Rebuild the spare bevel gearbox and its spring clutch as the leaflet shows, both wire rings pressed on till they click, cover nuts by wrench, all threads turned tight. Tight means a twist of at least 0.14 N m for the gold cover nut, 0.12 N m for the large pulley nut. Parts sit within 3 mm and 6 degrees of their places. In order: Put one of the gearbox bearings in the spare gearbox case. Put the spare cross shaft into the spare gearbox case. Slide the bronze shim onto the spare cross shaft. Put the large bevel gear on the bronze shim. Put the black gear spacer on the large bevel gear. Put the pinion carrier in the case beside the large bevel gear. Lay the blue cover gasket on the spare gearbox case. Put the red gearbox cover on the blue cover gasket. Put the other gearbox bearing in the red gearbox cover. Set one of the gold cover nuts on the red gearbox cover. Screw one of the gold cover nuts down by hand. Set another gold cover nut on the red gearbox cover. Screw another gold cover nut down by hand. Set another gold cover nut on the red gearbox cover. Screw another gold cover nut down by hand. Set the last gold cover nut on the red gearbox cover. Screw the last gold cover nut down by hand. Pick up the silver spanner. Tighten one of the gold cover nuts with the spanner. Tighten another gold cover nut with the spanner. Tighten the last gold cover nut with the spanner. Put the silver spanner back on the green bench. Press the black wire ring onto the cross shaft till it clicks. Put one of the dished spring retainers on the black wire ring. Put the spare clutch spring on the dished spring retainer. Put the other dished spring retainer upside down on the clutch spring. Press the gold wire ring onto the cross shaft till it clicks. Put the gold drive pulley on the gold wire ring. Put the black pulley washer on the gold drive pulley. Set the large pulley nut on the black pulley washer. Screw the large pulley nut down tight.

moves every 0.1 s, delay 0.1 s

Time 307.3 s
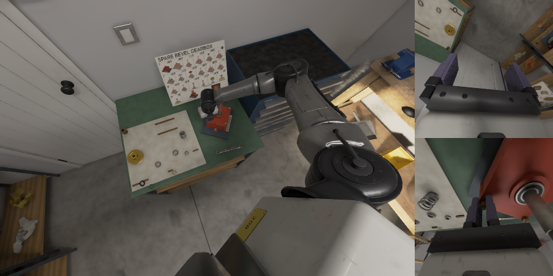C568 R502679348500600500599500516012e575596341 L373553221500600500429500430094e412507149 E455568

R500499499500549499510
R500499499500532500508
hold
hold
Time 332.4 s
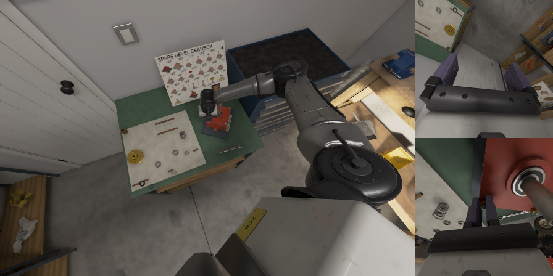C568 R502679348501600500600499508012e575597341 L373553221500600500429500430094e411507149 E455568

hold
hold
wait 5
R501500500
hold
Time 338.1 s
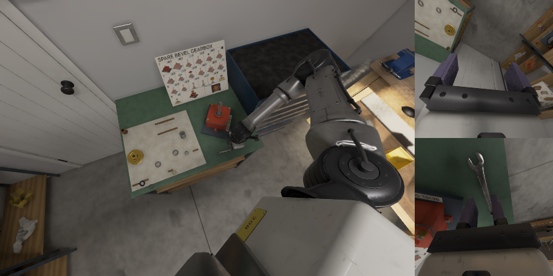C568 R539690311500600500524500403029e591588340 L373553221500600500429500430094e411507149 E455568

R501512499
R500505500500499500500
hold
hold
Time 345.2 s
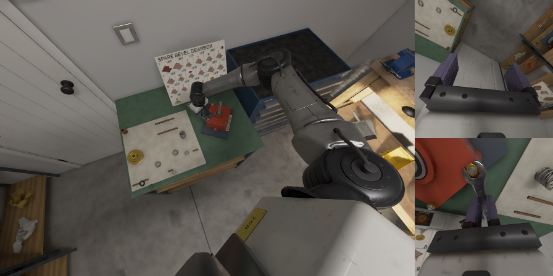C568 R490679358499600500433500426014e559590344 L373553221500600500429500430094e412507149 E455568

R505501506500514500500e501496501
R507500507500518500500e503498501
R507499507500518500500
R508499506500518500500
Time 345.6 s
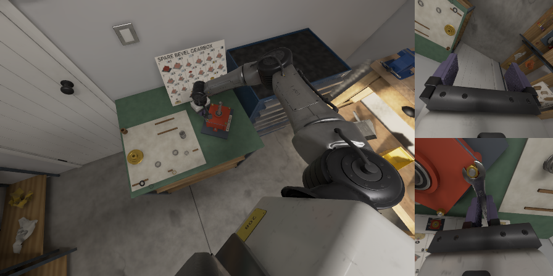C568 R493679360499600500418499443014e560589344 L373553221500600500429500430094e412507149 E455568

R508499506500518499500
R509499505500518499500
R509500504500518500500
R509500504500518500500
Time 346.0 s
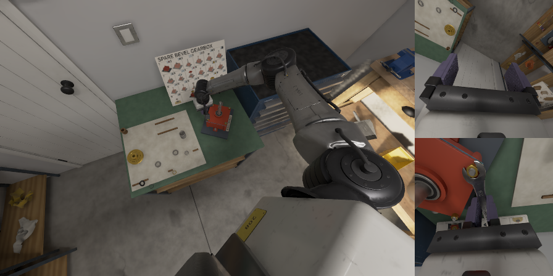C568 R496679362499600500406499467014e563589344 L373553221500600500429500430094e412507149 E455568

R509500503500517499500
R510500502501517499500
R509500502501517500500
R506500501500511500500
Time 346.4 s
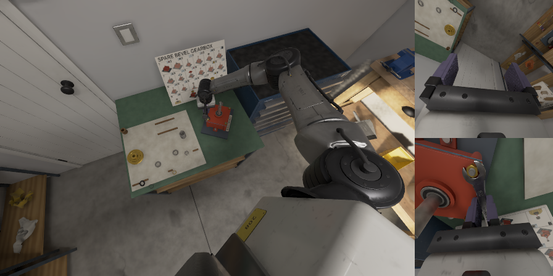C568 R500679363500600501400500492014e566589344 L373553221500600500429500430094e412507149 E455568

hold
hold
R499500500500497500500
R498500500500495500500
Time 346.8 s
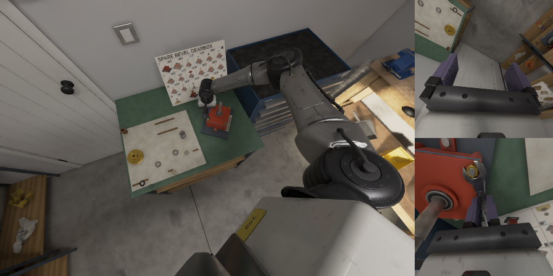C568 R501679363500600501400500494014e567589344 L373553221500600500429500430094e412507149 E455568

R498500500500495500500
hold
hold
hold
R501486500
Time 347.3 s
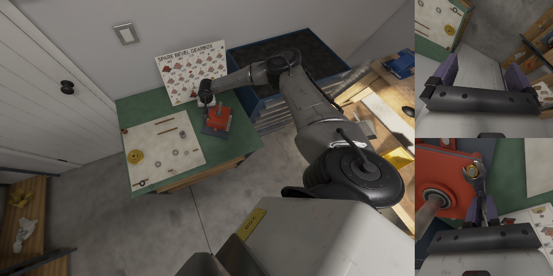C568 R500679363500600500400500490014e566589344 L373553221500600500429500430094e412507149 E455568

R500474499500499500500
R496469498501491498500
R492475494501482496500
R488485492502475495500
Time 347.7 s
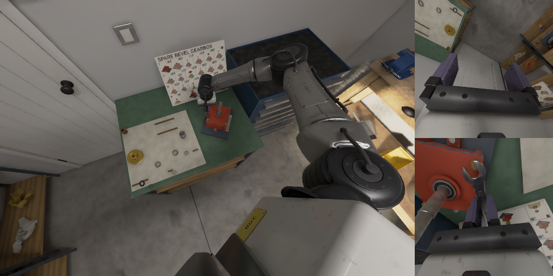C568 R499670362502600501402502482014e568584345 L373553221500600500429500430094e411507149 E455568

R488495492503472494500
R487501491503470494500e478495501
R487502490504470494500e480497500
R487502491504471495500e483499499
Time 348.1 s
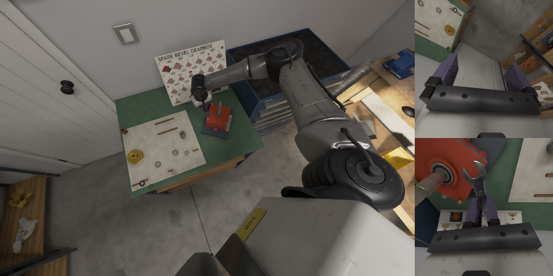C568 R494668359508599507418511444014e560582345 L373553221500600500429500430094e412507149 E455568

R487504491504471495500e482498499
R487507492505472496500e483499499
R488509492505475497500
R492513494503484498500
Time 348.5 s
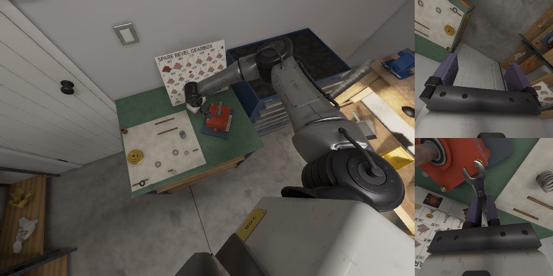C568 R489670355509598518448520417014e553582345 L373553221500600500429500430094e412508149 E455568

R496516497501492499500
R499512500
hold
hold
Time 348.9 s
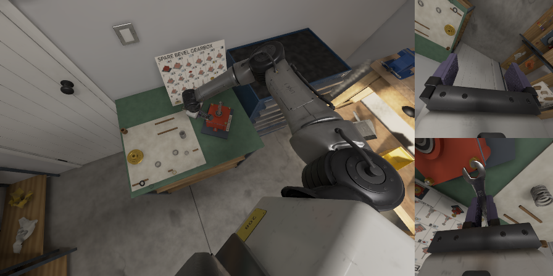C568 R487675354509597520458522412014e551584344 L373553221500600500429500430094e412507149 E455568

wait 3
R500500500
hold
hold
R501502498500499500500
R501505497501498500500
R501506498
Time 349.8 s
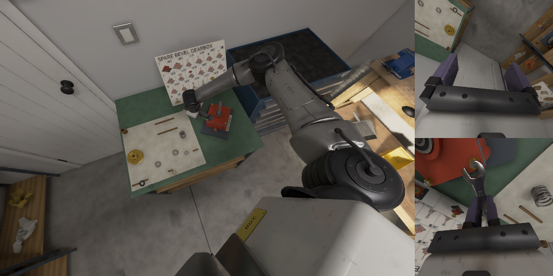C568 R487675354508597521459522412014e551585344 L373553221500600500429500430094e412507149 E455568

R500505499
R500503501
hold
R501500502
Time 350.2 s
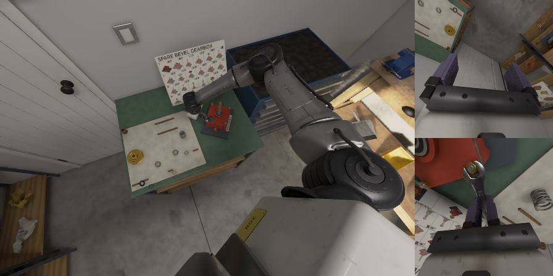C568 R487677354508597521459523412014e551586344 L373553221500600500429500430094e412507149 E455568

R501500503499500501500
R501500502495500502500
R500500501492500504500
R500500501490500505500
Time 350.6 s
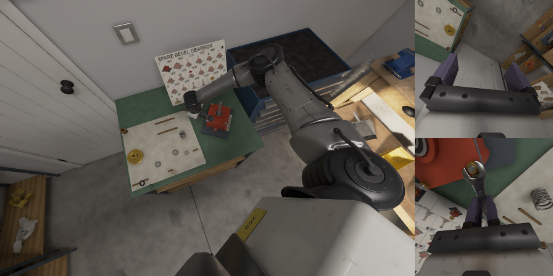C568 R488678354507598516458518411014e553586344 L373553221500600500429500430094e412507149 E455568

R500500501489499505500
R500501500491499504500
R500501500494499503500
R500501500497500502500
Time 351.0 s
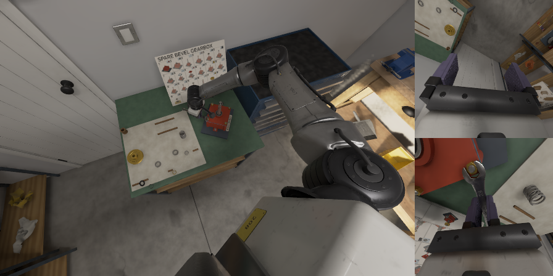C568 R488678354500600503458503409014e556587344 L373553221500600500429500430094e412507149 E455568

R500500500
hold
hold
R501501500
R502502500500501500500
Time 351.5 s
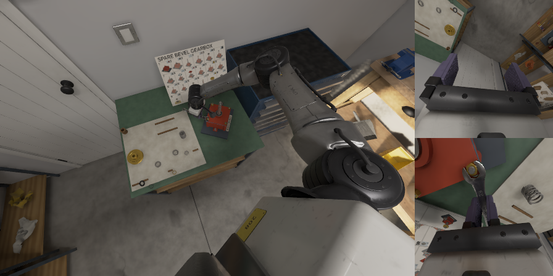C568 R488678354499600501458500409014e556588344 L373553221500600500429500430094e412507149 E455568

R503502503500507500500
R503501507500514500500
R504500508500517500500
R505500508500518500500
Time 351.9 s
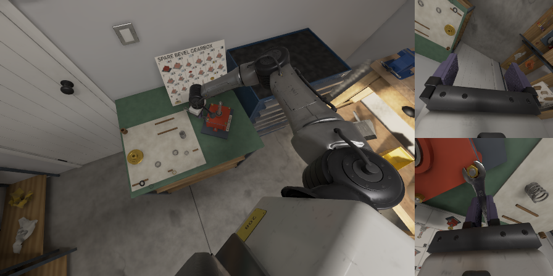C568 R489679356499600501446500416014e557588344 L373553221500600500429500430094e412507149 E455568

R506500508500518500500
R506500507500518500500
R506500507501517500500
R507500506501517500500
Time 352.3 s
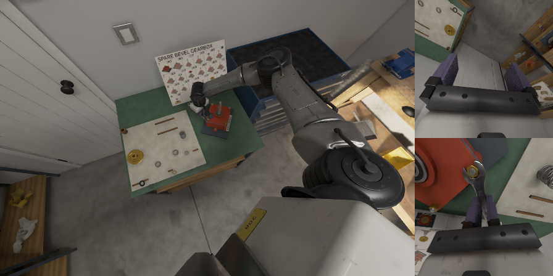C568 R491679359499600501427500432014e559589344 L373553221500600500429500430094e412507149 E455568

R508500506501518500500
R508500506500519500500
R509500505500519499500
R508500504500517499500
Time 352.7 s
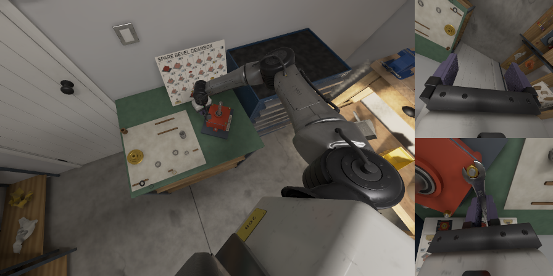C568 R494679361499600501412500453014e562589344 L373553221500600500429500430094e412507149 E455568

R505500503500511500500
R503500501
hold
hold
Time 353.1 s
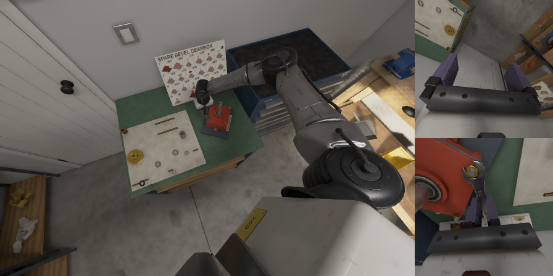C568 R496679362500600501407500464014e563589344 L373553221500600500429500430094e412507149 E455568

R499500500500498500500e498498500
R498500499500496500500e497498500
R498500499500496500500e498498500
Re499500500
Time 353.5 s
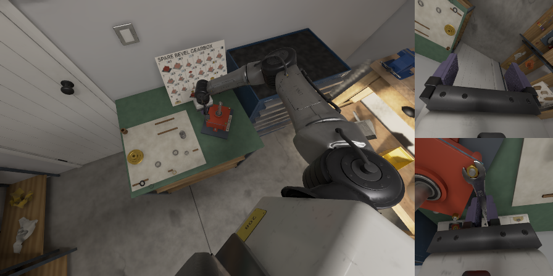C568 R496679362500600501408500460014e562589344 L373553221500600500429500430094e412507149 E455568

hold
hold
hold
R500486500
R501473502500500499500
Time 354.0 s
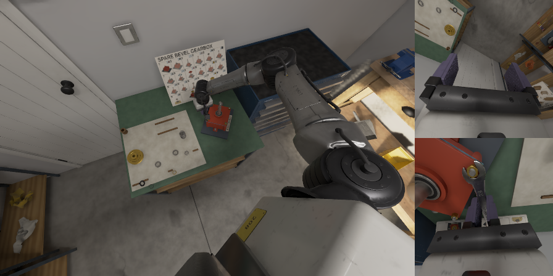C568 R496678361500600501408500460014e563588344 L373553221500600500429500430094e412507149 E455568

R504469514501501497500
R508476528503503494500
R511488542504504491500
R513499550505504489500
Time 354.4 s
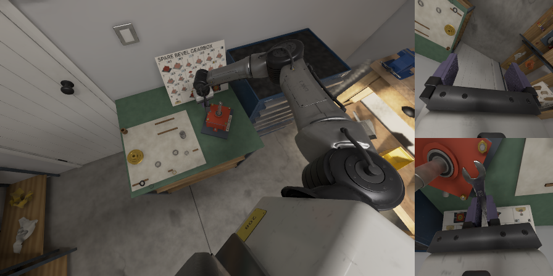C568 R499668372507600504407509463014e563583345 L373553221500600500429500430094e411507149 E455568

R512508546504504489500
R511511537504504491500
R507516523503502494500
R503518510
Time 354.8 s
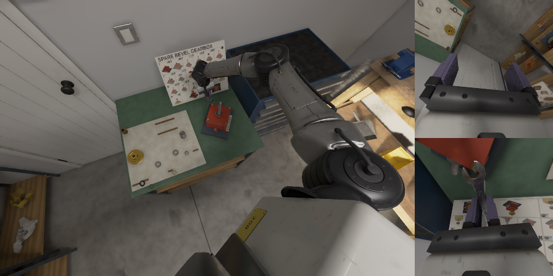C568 R503672388520598508408522469014e553587344 L373553221500600500429500430094e412507149 E455568

R501514502501500499500
hold
hold
hold
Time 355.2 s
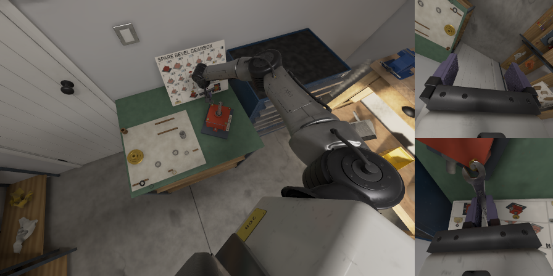C568 R503675388521597509408523469014e551589343 L373553221500600500429500430094e412507149 E455568

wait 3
R500505500500501500500
R500509500
R501508500500501501500
R501502501
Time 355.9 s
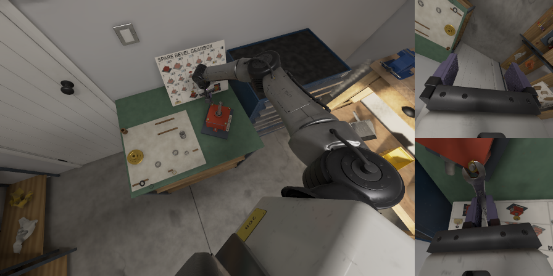C568 R503678388521597508407523470014e550591343 L373553221500600500429500430094e412507149 E455568

hold
R501500501
R501500501499500504500
R501500501497500509500
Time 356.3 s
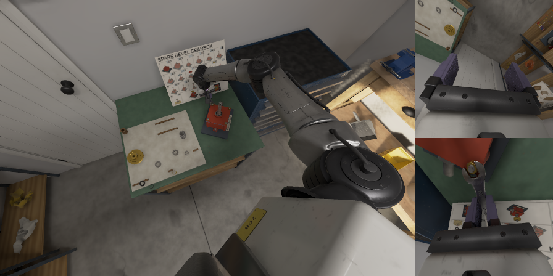C568 R503678388520598508407521470014e552591343 L373553221500600500429500430094e412507149 E455568

R501501501496500512500
R501501500496499511500
R500501500497499509500
R500501500498499507500
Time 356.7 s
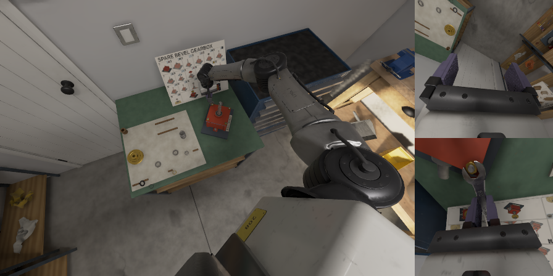C568 R504678388504600503405505470014e558592343 L373553221500600500429500430094e412507149 E455568

hold
hold
hold
R500501500
R501503499500501500500
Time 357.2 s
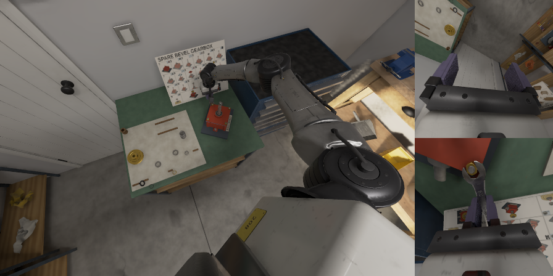C568 R504679388500600501405500469014e559592343 L373553221500600500429500430094e412507149 E455568

R505503500500507500500
R508501502500515500500e504497501
R510500503500519500500e504496502
R510499502500519500500
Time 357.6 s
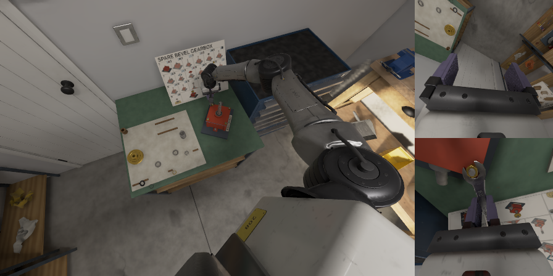C568 R506680389500600501401500483014e561592343 L373553221500600500429500430094e412507149 E455568

R510499501500518500500
R510499501500518500500
R510500500500519500500
R511500499500519500500
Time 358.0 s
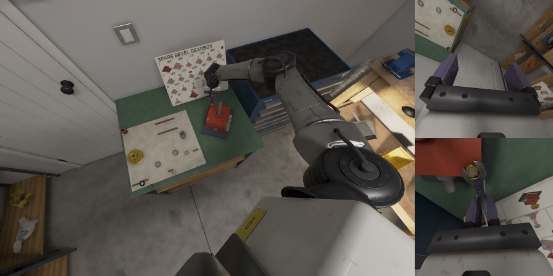C568 R510679389500600501401499511014e564591344 L373553221500600500429500430094e411507149 E455568

R510500498500519500500
R510500497500518499500
R510500497499518499500
R509500496499518500500
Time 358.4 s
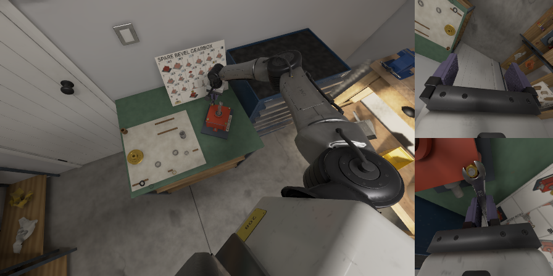C568 R514679388500600502407500538014e568590344 L373553221500600500429500430094e411507149 E455568

R509499495500519500500
R509499495500519500500
R508499494500518500500
R508499494499518500500
